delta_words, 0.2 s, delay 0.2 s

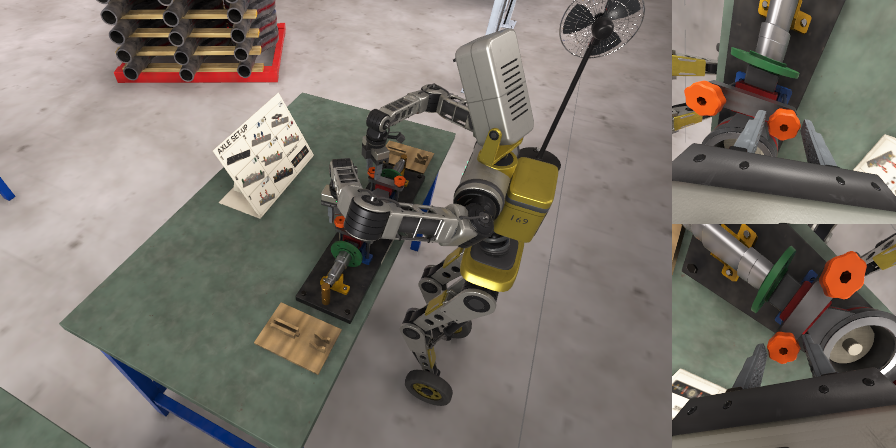R 139 944 1120, 0 100 0, 40 0 -92, 50. L 21 943 877, 0 100 0, -94 0 33, 50. Base. Camera 1933, 0 74 68, 100 -1 0

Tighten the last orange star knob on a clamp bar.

R right 0 cw 9 close 42 L right 0 cw 9 close 50 B500500500
